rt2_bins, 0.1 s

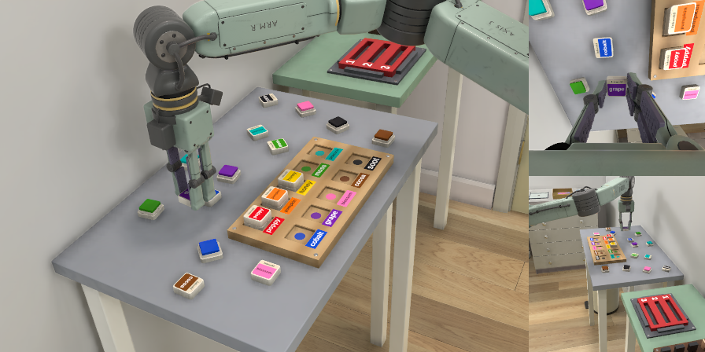R 811 -69 66, 0 0 -100, -88 48 0, 32. Camera 540 672 624, 17 -80 -57, -99 -15 -8

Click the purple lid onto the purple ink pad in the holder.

0 124 111 129 128 128 136 206
